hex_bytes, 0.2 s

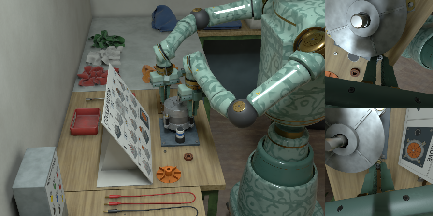R 4 831 1394, 1 100 -1, -95 0 -32, 9. L 110 831 1289, -1 100 0, 95 1 31, 10. Base. Camera 946, 0 53 85, 100 1 0

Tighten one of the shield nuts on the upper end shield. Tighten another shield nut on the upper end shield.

8088098007FD7FC783C7D8018008008037F4768C4F800800800
